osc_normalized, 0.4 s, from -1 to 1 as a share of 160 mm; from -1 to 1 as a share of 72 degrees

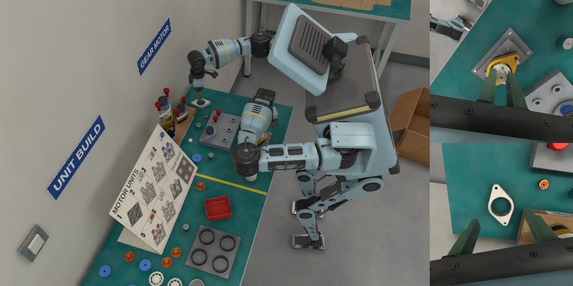R 661 -238 83, -2 0 -100, -14 99 0, 75. L 342 -3 111, 0 0 -100, 95 31 0, 17. Base. Camera 364 1060 1395, 11 -60 -79, -99 -13 -4

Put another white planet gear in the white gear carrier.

[0.000, 0.000, 0.000, 0.000, 0.000, 0.000, -0.36, 0.006, 0.007, -0.119, 0.000, 0.000, 0.000, 0.76, 0.000, 0.000, 0.000]
